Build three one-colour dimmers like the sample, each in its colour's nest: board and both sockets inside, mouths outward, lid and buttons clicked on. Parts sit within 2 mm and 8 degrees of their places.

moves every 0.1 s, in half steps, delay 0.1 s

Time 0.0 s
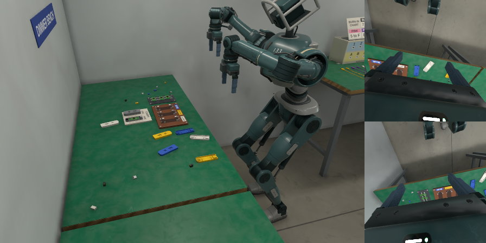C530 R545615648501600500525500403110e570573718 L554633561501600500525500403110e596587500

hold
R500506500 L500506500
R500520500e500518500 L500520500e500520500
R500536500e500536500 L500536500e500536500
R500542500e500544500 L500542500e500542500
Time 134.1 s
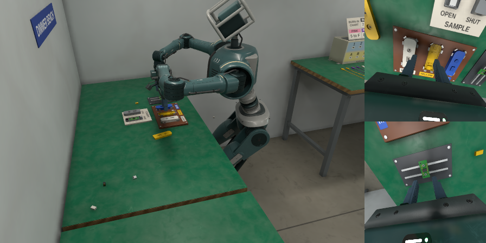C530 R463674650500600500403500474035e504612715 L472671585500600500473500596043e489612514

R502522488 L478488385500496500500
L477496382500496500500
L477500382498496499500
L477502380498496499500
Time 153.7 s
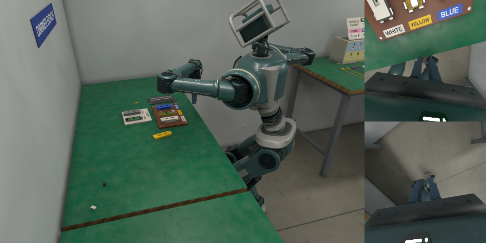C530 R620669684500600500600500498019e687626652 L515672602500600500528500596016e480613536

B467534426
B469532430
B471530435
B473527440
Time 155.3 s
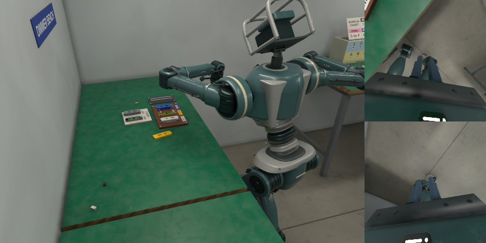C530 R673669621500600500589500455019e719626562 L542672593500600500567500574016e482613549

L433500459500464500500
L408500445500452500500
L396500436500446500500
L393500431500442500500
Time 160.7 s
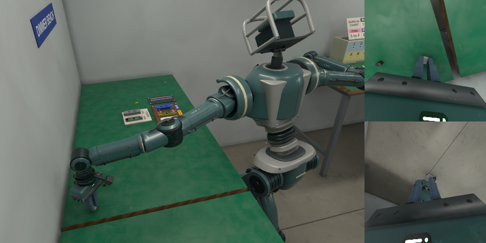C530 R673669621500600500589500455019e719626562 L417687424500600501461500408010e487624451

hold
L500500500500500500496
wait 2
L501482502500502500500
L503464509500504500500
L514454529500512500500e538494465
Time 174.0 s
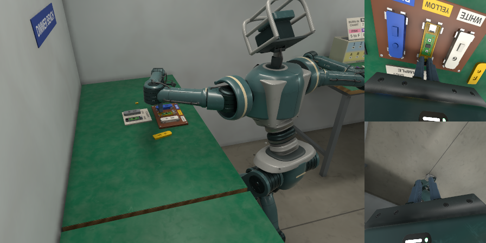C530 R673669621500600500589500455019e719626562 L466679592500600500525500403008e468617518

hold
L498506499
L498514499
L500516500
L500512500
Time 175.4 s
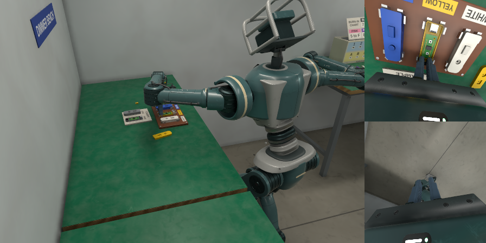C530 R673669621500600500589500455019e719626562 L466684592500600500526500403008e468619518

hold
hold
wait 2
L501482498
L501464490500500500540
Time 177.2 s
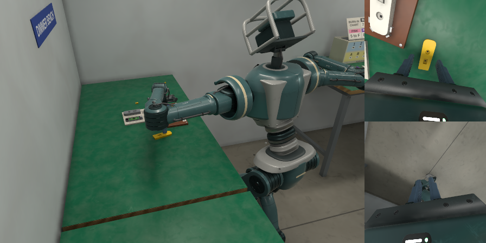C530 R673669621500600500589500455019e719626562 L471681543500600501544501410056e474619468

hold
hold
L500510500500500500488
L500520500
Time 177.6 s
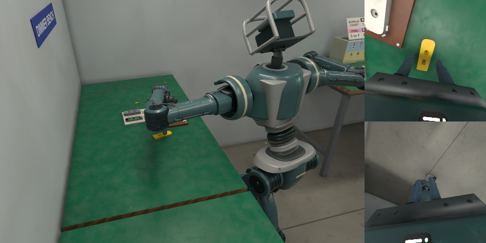C530 R673669621500600500589500455019e719626562 L471682543500600500545500410056e475619468

L500524500
L499522502
L500516500
L500510500
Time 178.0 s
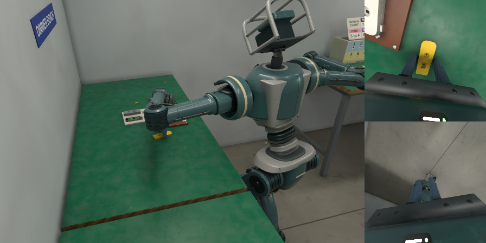C530 R673669621500600500589500455019e719626562 L471687543500600500545500410044e474619469

hold
hold
L500500500500500500482
hold
hold
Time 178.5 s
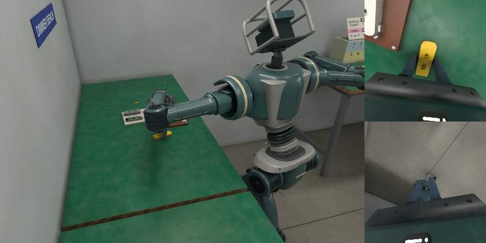C530 R673669621500600500589500455019e719626562 L471688543500600500545500411044e474620469

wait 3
L500500500500500500491
hold
hold
L501484502500498500500
L500466506500492500500
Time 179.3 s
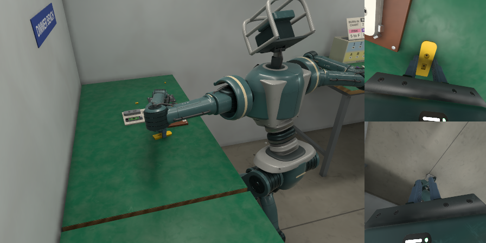C530 R673669621500600500589500455019e719626562 L471688543500600500545500411033e474620469

L501456517500472500500
L502456530500448500500
L502462542501426498500
Re499500502 L502470551501412498500e480490553
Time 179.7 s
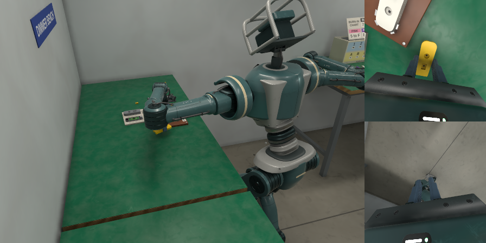C530 R673669621500600500589500455019e719626562 L472679547500600500563500423033e473619472

L503480559500404500500e480488559
L503490561500404500500e482490561
L503496561501404498500e485492558
L503498561502404501500
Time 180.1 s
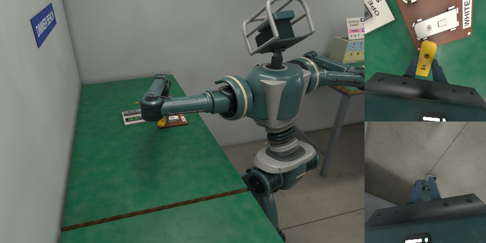C530 R673669621500600500589500455019e719626562 L472674559500600500598500481033e469617484

L503500561502404501500
L503500561500402500500
L503500561500404500500
L503500561502404501500
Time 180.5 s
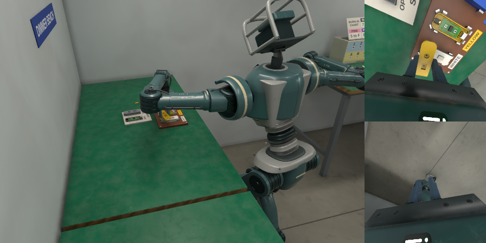C530 R673669621500600500589500455019e719626562 L473674573500600500585500552033e466616498

L503502559502406501500e502490557
L503506559501406498500
L503514559501406498500
L502522551500412500500
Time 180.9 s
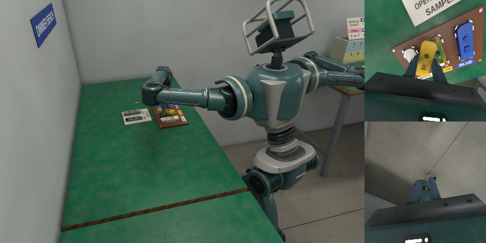C530 R673669621500600500589500455019e719626562 L473675586500600500528500596033e467615512

L500522534502432501500
L501518517502458501500
L502510507500480500500
L501502502500494500500
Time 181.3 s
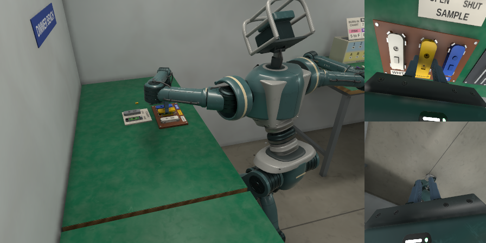C530 R673669621500600500589500455019e719626562 L474680594500600501477499597033e468617519

hold
L499500498
hold
L500504500
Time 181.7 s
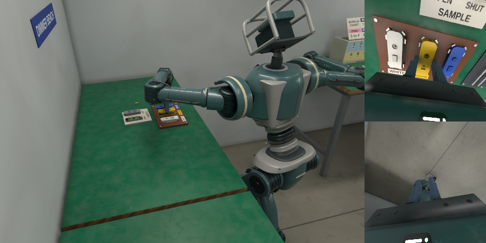C530 R673669621500600500589500455019e719626562 L474680594500600501475499597033e468617520

L500508500
L500510500
L500510500
L500510500
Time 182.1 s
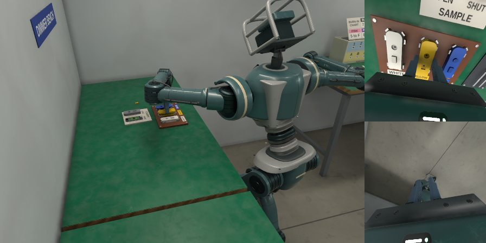C530 R673669621500600500589500455019e719626562 L474681594500600501475499597033e468618520

L500510500
L500510500
L500510500
L500514500
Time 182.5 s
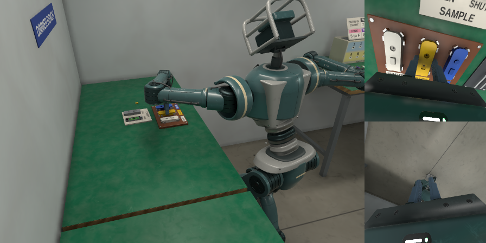C530 R673669621500600500589500455019e719626562 L474683594500600501475499597033e468618520

L500516500
L500516500
hold
hold
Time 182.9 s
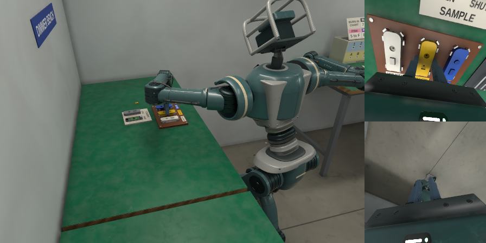C530 R673669620500600500589500455019e719626562 L474683594500600500475500597033e468618520

L500508500500500500500
L500502500500500500510
L500500500
hold
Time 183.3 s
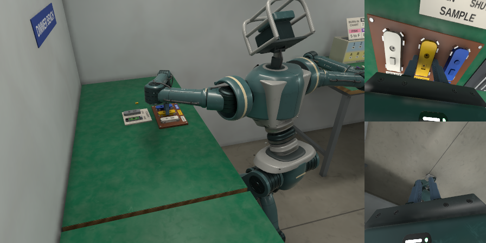C530 R673669621500600500589500455019e719626562 L474683594500600500475500597041e468618520

hold
hold
hold
L500490500
L500478500
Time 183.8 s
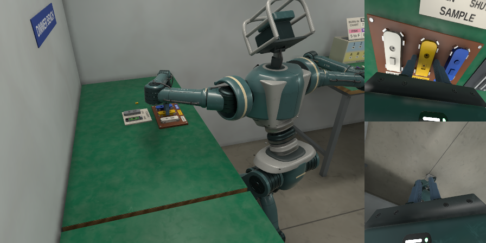C530 R673669621500600500589500455019e719626562 L474683594500600500475500597043e468618520

L500464500
L500454500
L500460500
L500474500
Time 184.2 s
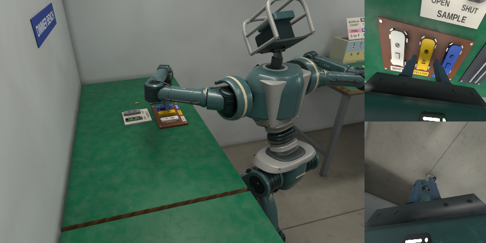C530 R673669621500600500589500455019e719626562 L474675594500600501475499597043e468616519

L500490500
L500496500
hold
hold
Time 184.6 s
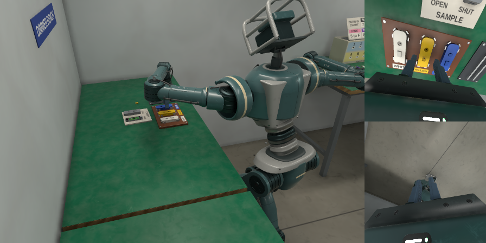C530 R673669621500600500589500455019e719626562 L474672594500600500475500597043e468615519

B500500501
B502499505
B504498513
B507496523
B509495533
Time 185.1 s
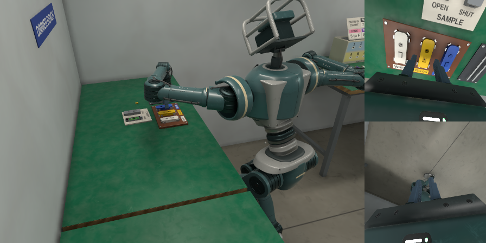C530 R671669623500600500590500456019e718626565 L472672593500600500473500596043e468615518

B512494541
B515493549
B517491557
B518491563
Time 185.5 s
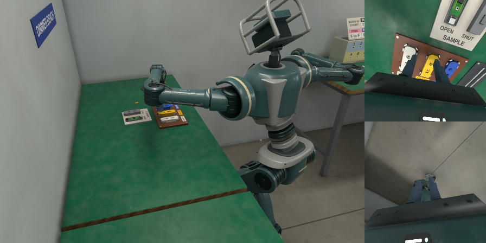C530 R657669637500600500595500468019e711626585 L464672583500600500461500592043e469615508

B520490568
B521490573
B522489575
B523489578
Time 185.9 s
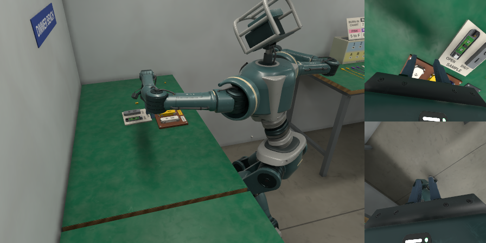C530 R631669656500600500599500488019e695626617 L453672563500600500443500582043e474615491

B524489579
B524489579
B523489577
B521490574
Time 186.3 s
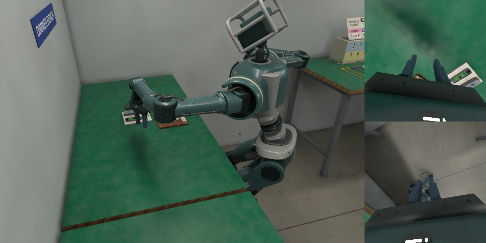C530 R596669671500600500599500512019e667626649 L446672538500600500425500566043e483615473

B521490571
B520490567
B518491560
B515493553
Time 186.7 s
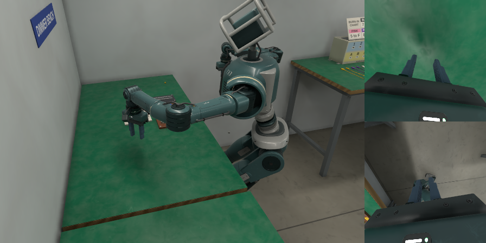C530 R562669677500600500594500534019e636626671 L445672514500600500412500548043e496615459

L501500498 B513493547
B511494538
B509495530
B506497520
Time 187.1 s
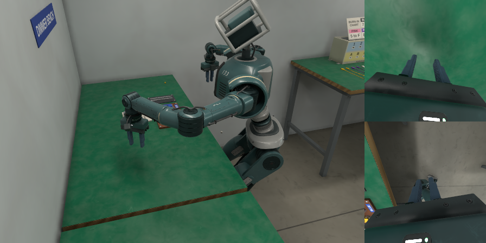C530 R539669677500600500588500547019e613626681 L447672498500600500406500535043e506615451

B503499511
hold
hold
hold
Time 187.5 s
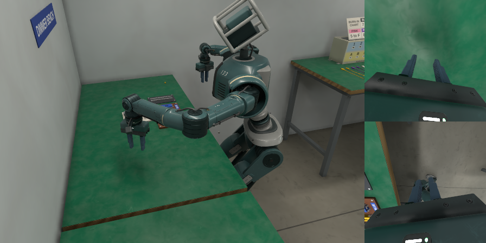C530 R533669676500600500586500551019e607626683 L448672494500600500405500531043e508615449

hold
hold
R484500510500500500522 L500492500
R465500521 L500486500
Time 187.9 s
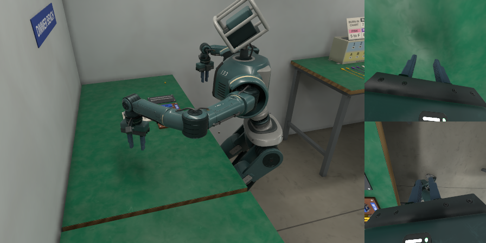C530 R533669676500600500586500551019e607626683 L448672494500600500405500531043e508615449

R439500536 L500482500
R416500550 L500484500
R403500559e409490538 L500490500
R401500560e403490531
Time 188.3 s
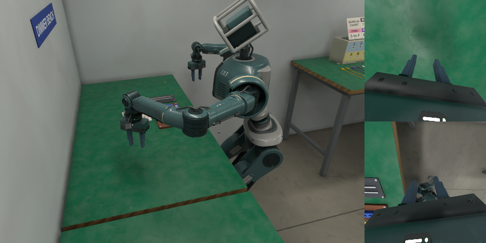C530 R517669685500600500586500551041e595623690 L448669494500600500405500531043e508613449

R401500560e405486524
R401500560
R401498560
R399500559
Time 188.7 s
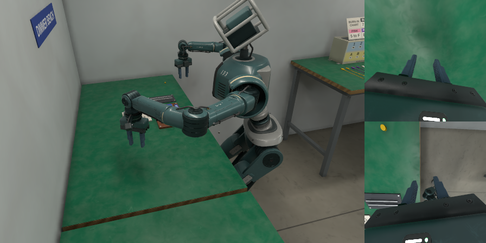C530 R496669698500600500586500551041e573620696 L448668494500600500405500531043e508613449

R398502561502502501500
R401510560
R411530555
R426550545
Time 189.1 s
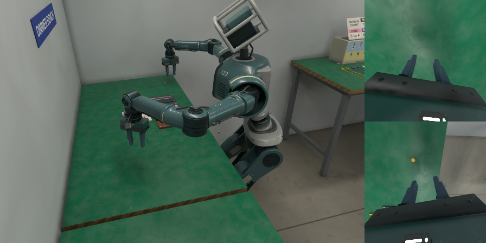C530 R474671711501600500587500550041e550618695 L448668494500600500405500531043e508613449

R451550531
R475540515
R491522508
hold
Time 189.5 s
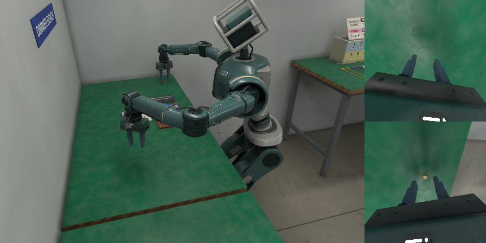C530 R464681717500600500587500550041e535620690 L448668494500600500405500531043e508613449

hold
R500500500
R500502500500500500481
R500512500
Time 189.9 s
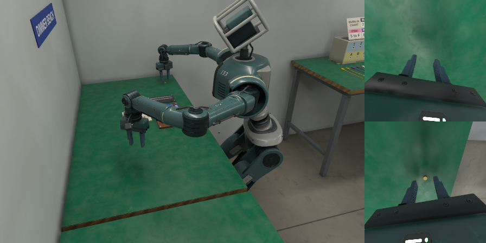C530 R464681717500600500587500550040e535620690 L448668494500600500405500531043e508613449

R500520500
R500520500
R500516500e498500499
R500514500e498496499
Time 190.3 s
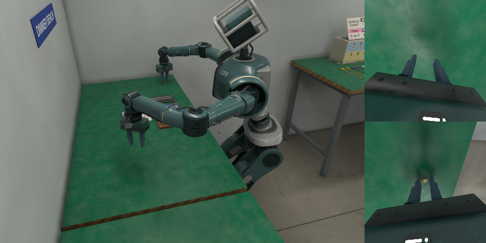C530 R465685717500600500587500550022e534621690 L448668494500600500405500531043e508613449

R498508499
R500504500
R500502500
hold
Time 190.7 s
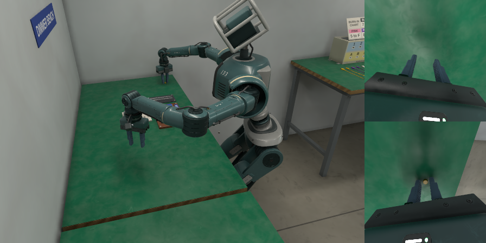C530 R464687717500600500587500550022e534621690 L448668494500600500405500531043e508613449

R500500500500500500486
hold
hold
hold
hold
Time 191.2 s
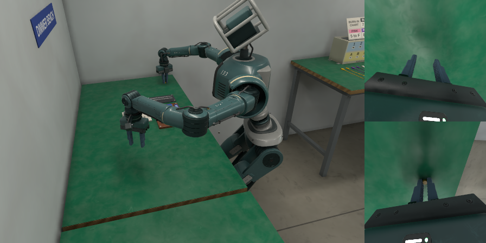C530 R464687717500600500587500550011e534621690 L448668494500600500405500531043e508613449

hold
R501480498
R501460490500494500500
R502442459500480500500
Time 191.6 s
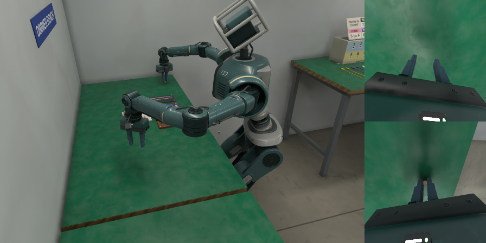C530 R464684717500600500586500550011e534620690 L448668494500600500405500531043e508613449

R502436423498466499500
R505454399498454499500
R506480381500444500500
R507496373500440500500
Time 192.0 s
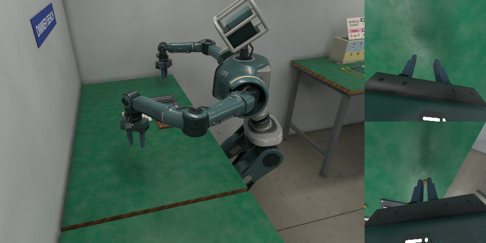C530 R465673699500600500568500573011e540617692 L448668494500600500405500531043e508613449

R506500375498440499500
R505500372498438499500
R505502372499438498500e474494490
R507502371499438498500e463490485
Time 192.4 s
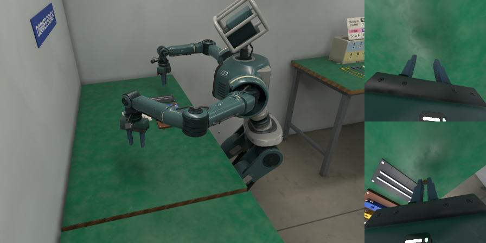C530 R467673671500600500529500596011e540618692 L448668494500600500405500531043e508613449

R507500371498438499500
R505500372500440500500
R505500372500440500500
R506500375498440499500
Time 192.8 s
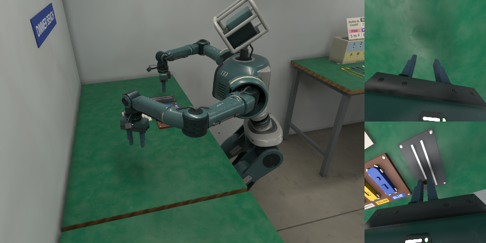C530 R468673643500600501482499598011e531616688 L448668494500600500405500531043e508614449

R507500373498440499500
R507502373498440499500e427492445
R506502375500440500500e424490433
R505506378500442500500e426496426
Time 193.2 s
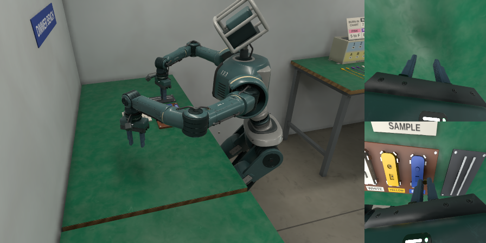C530 R470673615500600500440500580011e515615678 L448668494500600500405500531043e508613449

R504514389498446499500
R503522420498458499500
R503524455500474500500
R501516482500488500500
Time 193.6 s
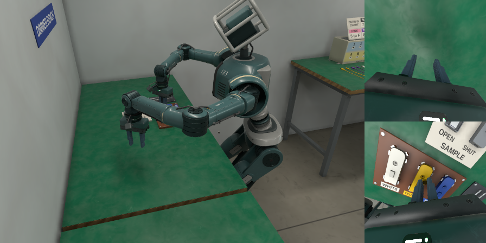C530 R471676594501600500415500553011e501616664 L448669494500600500405500531043e508613449

hold
hold
hold
hold
R501506502
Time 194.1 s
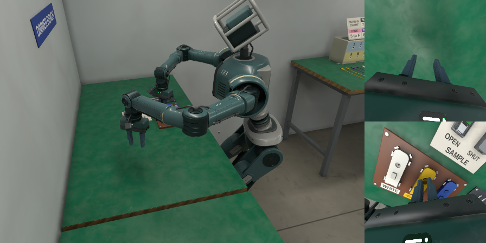C530 R471678593501600500414500551011e500617662 L448668494500600500405500531043e508613449

R501512502499498502500
R501512502
R500508500500500500500
R500506500
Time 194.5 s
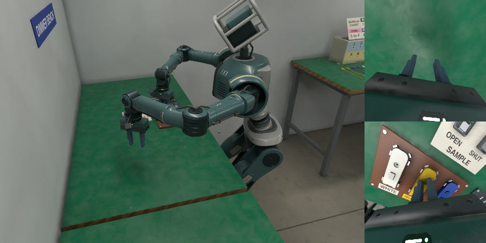C530 R471680593500600500413500550011e500617662 L448668494500600500405500531043e508613449

R500506500
R500506500
R500506500
R500506500
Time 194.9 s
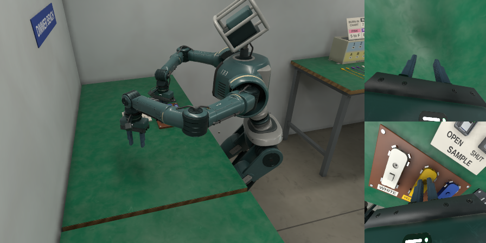C530 R471681593500600500413500550011e500618662 L448668494500600500405500531043e508613449

R500508500
hold
hold
R500512500
R500516500
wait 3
R500520500
R500522500
hold
hold
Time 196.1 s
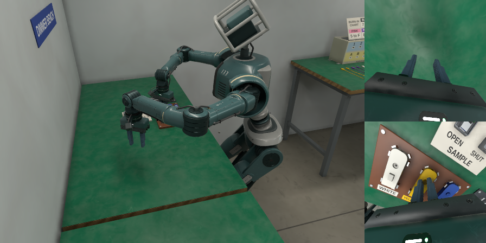C530 R471681593500600500413500550011e500618662 L448668494500600500405500531043e508613449

hold
R500510500
R502500501
R502494501
R500488500
hold
